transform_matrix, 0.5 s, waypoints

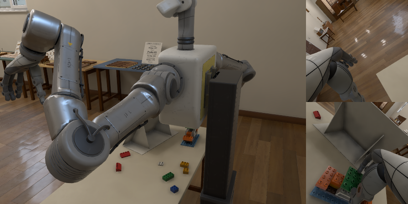R 193 -650 124, 0 0 -100, 100 -7 0, 28, tips 15 20 123, 17 81 124, 7 48 68, -11 46 60. L 402 449 667, 0 0 -100, -100 0 0, 104, tips 9 10 133, 25 -112 135, 6 -113 135, -11 -113 131. Base. Camera -241 974 917, 38 -86 -34, -92 -40 -2
right matrix: 0.066 0.998 -0.003 0.193 0.998 -0.066 0.002 -0.650 0.001 -0.003 -1.000 0.124; gripper: 0.028; thumb: 0.015 0.020 0.123; index: 0.017 0.081 0.124; middle: 0.007 0.048 0.068; ring: -0.011 0.046 0.060
left matrix: 0.000 -1.000 0.002 0.402 -1.000 0.000 -0.002 0.449 0.002 -0.002 -1.000 0.667; gripper: 0.104; thumb: 0.009 0.010 0.133; index: 0.025 -0.112 0.135; middle: 0.006 -0.113 0.135; ring: -0.011 -0.113 0.131
base: 0.000 0.000 0.000

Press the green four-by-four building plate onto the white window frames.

right matrix: 0.024 1.000 -0.003 0.194 1.000 -0.024 0.002 -0.660 0.002 -0.003 -1.000 0.109; gripper: 0.013; thumb: 0.014 0.024 0.123; index: 0.017 0.077 0.124; ring: -0.011 0.045 0.061
left matrix: 0.000 -1.000 0.002 0.402 -1.000 0.000 -0.001 0.448 0.001 -0.002 -1.000 0.667
